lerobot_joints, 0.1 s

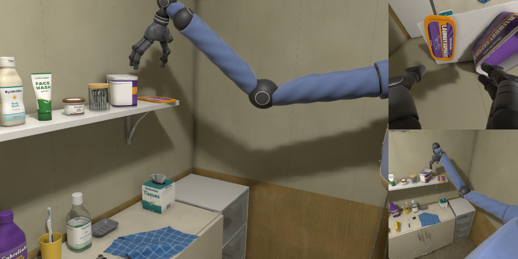R joints 75 -12 -15 62 -5 -115 -54, 1074 38 683, 42 -10 -90, 24 97 0, 124, tips 0 -74 177, 15 73 178, -15 72 178. Torso joints 929. Camera 170 1170 717, 50 -84 -22, -86 -52 2
{"j1.pos": 75.1, "j2.pos": -12.0, "j3.pos": -14.9, "j4.pos": 62.3, "j5.pos": -4.7, "j6.pos": -114.8, "j7.pos": -54.4, "grip.pos": 82, "thumb_x.pos": 0.0, "thumb_y.pos": -74.3, "thumb_z.pos": 176.6, "index_x.pos": 15.2, "index_y.pos": 72.7, "index_z.pos": 177.9, "middle_x.pos": -15.2, "middle_y.pos": 72.2, "middle_z.pos": 177.9, "t1.pos": 928.8}

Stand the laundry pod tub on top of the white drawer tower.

{"j1.pos": 76.9, "j2.pos": -13.0, "j3.pos": -22.3, "j4.pos": 59.7, "j5.pos": -1.6, "j6.pos": -114.1, "j7.pos": -46.2, "grip.pos": 82, "thumb_x.pos": 0.0, "thumb_y.pos": -74.4, "thumb_z.pos": 176.5, "index_x.pos": 15.2, "index_y.pos": 72.4, "index_z.pos": 177.9, "middle_x.pos": -15.2, "middle_y.pos": 72.6, "middle_z.pos": 177.8, "t1.pos": 928.9}
